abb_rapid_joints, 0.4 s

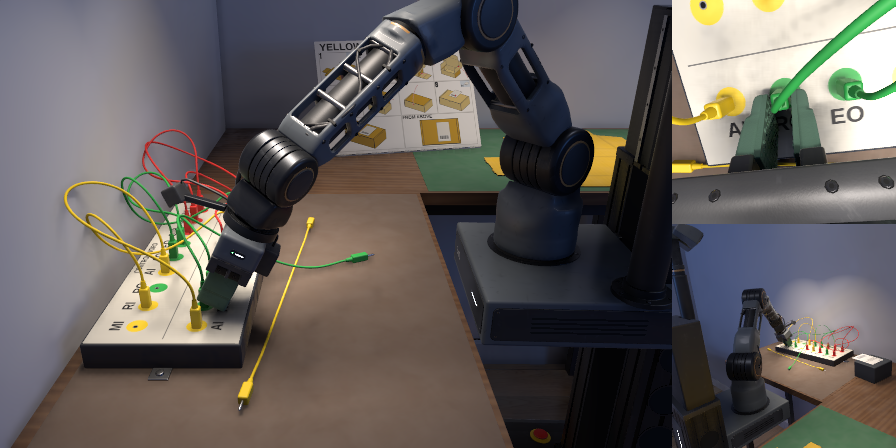R joints -37 35 90 -27 35 54, 553 306 57, 46 2 -89, 4 -100 -1, 15. Torso joints 437. Base. Camera 373 971 442, 4 -92 -40, -100 -4 0
MoveAbsJ [-36.5,35.2,89.8,-26.7,34.5,54.1], vmax, fine, tool0;
g_MoveTo 15.0;
Set_torso [437.4];
Set_base [0.0,0.0,0.0];

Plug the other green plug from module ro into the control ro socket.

MoveAbsJ [-37.1,32.6,91.1,-26.2,35.9,53.8], vmax, fine, tool0;
g_MoveTo 27.7;
